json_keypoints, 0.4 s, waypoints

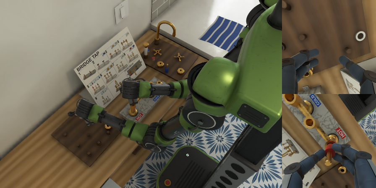R 472 116 170, 0 -14 -99, -83 56 -8, 13, tips 0 -16 145, 12 14 146, -12 14 146. L 619 311 79, 5 -3 -100, 89 -45 6, 41, tips 0 30 146, 12 -29 146, -12 -29 147. Base. Camera -10 644 1262, 35 -44 -83, -78 -62 0
{"right": {"points": [471.9, 133.3, 288.3, 485.7, 106.9, 170.9, 458.5, 125.2, 168.1], "thumb": [0.0, -15.6, 144.6], "index": [11.5, 14.4, 146.3], "middle": [-11.5, 14.2, 146.2]}, "left": {"points": [613.1, 314.3, 198.6, 646.4, 297.3, 80.5, 591.5, 324.6, 77.0], "thumb": [0.0, 29.8, 145.5], "index": [11.5, -28.7, 146.1], "middle": [-11.5, -28.9, 146.8]}, "base": [0.0, 0.0, 0.000]}

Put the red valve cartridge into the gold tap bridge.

{"right": {"points": [472.9, 133.0, 272.3, 480.7, 110.9, 154.2, 464.1, 122.0, 152.7], "thumb": [0.0, -6.9, 140.8], "index": [11.5, 5.6, 142.8], "middle": [-11.5, 6.6, 143.3]}, "left": {"points": [613.1, 314.5, 198.5, 646.3, 297.5, 80.4, 591.6, 324.8, 77.0], "thumb": [0.0, 29.7, 145.6], "index": [11.5, -28.1, 146.0], "middle": [-11.5, -29.0, 146.7]}}
